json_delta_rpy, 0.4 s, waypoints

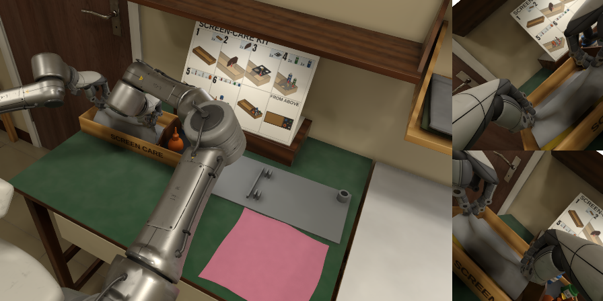R 721 101 91, 19 -1 -98, 97 14 19, 0, tips 18 47 132, 25 62 134, 7 60 134, -11 46 60. L 733 291 96, 19 0 -98, -97 18 -19, 0, tips 18 -46 134, 26 -59 136, 7 -57 134, -11 -46 60. Base. Camera -63 -428 800, 72 24 -65, 39 -92 9

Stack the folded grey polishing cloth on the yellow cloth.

{"right": {"position": {"x": 33.0, "y": 0.3, "z": -14.7}, "rotation": {"roll": 0.4, "pitch": -2.2, "yaw": 0.0}, "thumb": {"thumb_x": 0.0, "thumb_y": 7.9, "thumb_z": -3.0}, "index": {"index_x": -0.8, "index_y": -4.4, "index_z": -1.7}, "middle": {"middle_x": -0.3, "middle_y": -3.8, "middle_z": -1.8}, "ring": {"ring_x": 0.0, "ring_y": 0.2, "ring_z": 0.7}}, "left": {"position": {"x": 33.5, "y": -0.5, "z": -17.7}, "rotation": {"roll": 0.0, "pitch": -2.1, "yaw": 0.0}, "thumb": {"thumb_x": 1.0, "thumb_y": -11.8, "thumb_z": -4.1}, "index": {"index_x": -1.9, "index_y": 7.8, "index_z": -2.9}, "middle": {"middle_x": -0.5, "middle_y": 5.8, "middle_z": -2.9}, "ring": {"ring_x": 0.0, "ring_y": -0.2, "ring_z": 0.7}}, "base": {"forward": 0.1, "left": 0.0, "turn_left": 0.0}}
